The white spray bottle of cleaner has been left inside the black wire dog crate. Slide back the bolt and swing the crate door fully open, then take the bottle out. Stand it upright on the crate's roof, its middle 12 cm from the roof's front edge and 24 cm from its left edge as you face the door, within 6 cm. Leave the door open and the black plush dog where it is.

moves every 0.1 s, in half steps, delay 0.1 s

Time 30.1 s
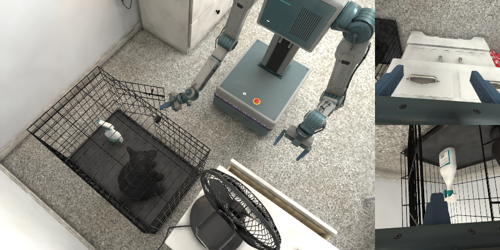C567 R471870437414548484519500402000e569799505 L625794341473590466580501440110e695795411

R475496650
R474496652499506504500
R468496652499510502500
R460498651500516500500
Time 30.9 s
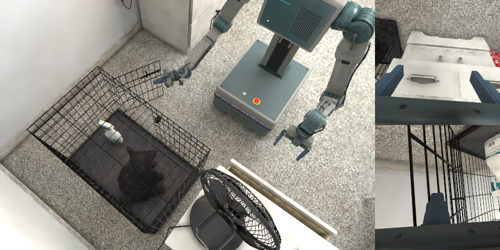C567 R458870483410544495505500400000e564796535 L625794341473590465580500440110e695795411

R401496614502522501500
R404496592500520500500
R413496573500516500500
R423496556500514500500
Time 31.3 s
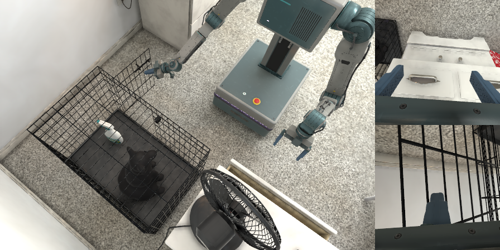C567 R443870500410544506494500400000e553792539 L625794341473590465580500440110e695795411

R429496545500514500500
R429496539500512500500
R431496533500512500500
R433496529500510500500
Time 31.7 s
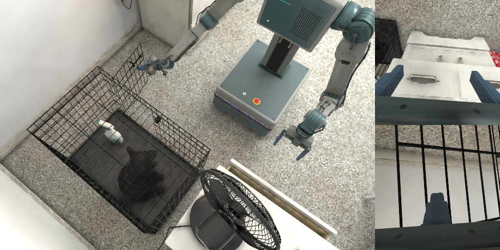C567 R432870507411544512487500401000e544790535 L625794341473590465580500440110e695795411

R439496523500510500500
R457498515
hold
R490496503500502500500
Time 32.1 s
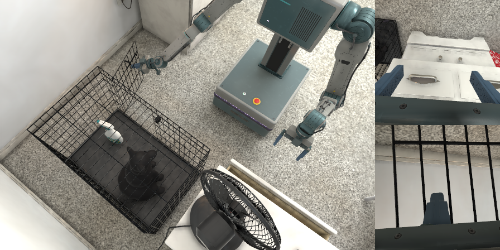C567 R423870510412544516482500402000e535787528 L625794341474590465580500440110e695795411

hold
hold
hold
R490496503500496500500
R480496503500490500500
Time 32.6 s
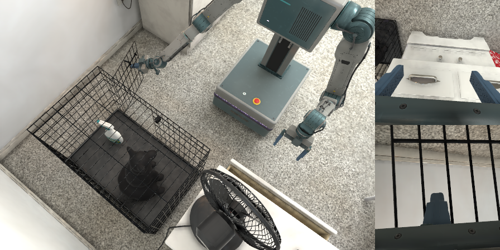C567 R422870511412544517482500402000e534787527 L625794341474590465580500440110e695795411

R473496505500486500500
R475498506500486500500
R483498505
hold
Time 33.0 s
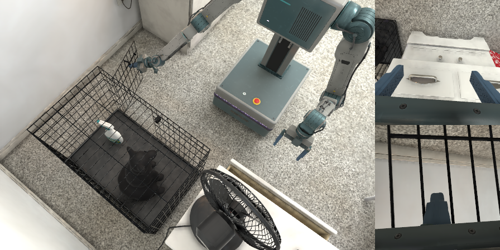C567 R419870511411544511487500401000e531785526 L625794341474590465580500440110e695795411

hold
hold
hold
R522484497 L502498501
R548470491
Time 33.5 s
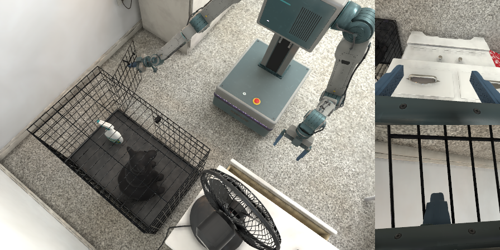C567 R417870511411544510489500401000e530785525 L625794341473590465580500440110e695795411

R581450482499498502500
R600440467500496500510
R596442436500488500500
R579450403500480500521
